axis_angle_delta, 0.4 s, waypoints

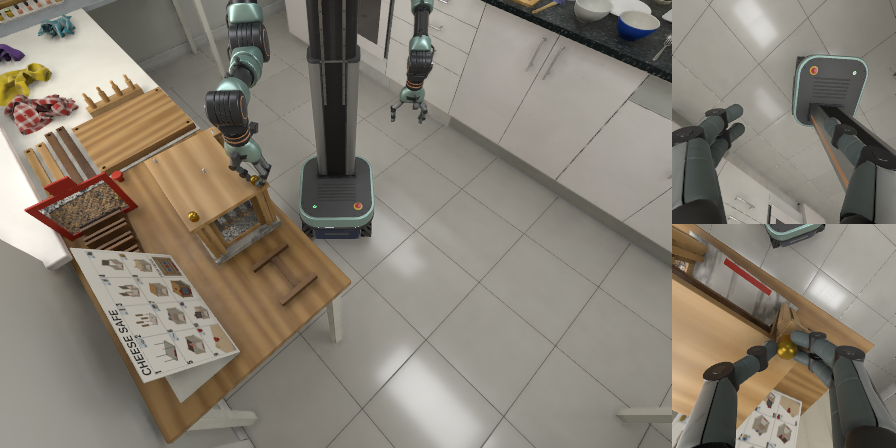R 577 -210 1039, -1 0 -100, 23 97 0, 14, tips 0 -15 145, 12 15 146, -12 17 147. L 115 290 829, 0 0 -100, 1 -100 0, 90, tips 0 54 145, 12 -53 147, -12 -53 147. Base. Camera 1136 29 1734, -51 -2 -86, 0 100 -2

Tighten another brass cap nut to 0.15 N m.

right position: -0.1 0.1 0.1; rotation: 0.00 -0.01 -1.00 51.7; gripper: 0.0; thumb: 0.0 1.0 -0.5; index: 0.0 -0.8 -0.3; middle: 0.0 -1.2 -0.4
left position: 0.0 -0.1 0.0; rotation: 0.96 0.27 -0.04 0.1; gripper: 8.9; thumb: 0.0 0.0 0.1; index: 0.0 0.0 0.0; middle: 0.0 0.0 0.0
base: 0.0 0.0 0.0
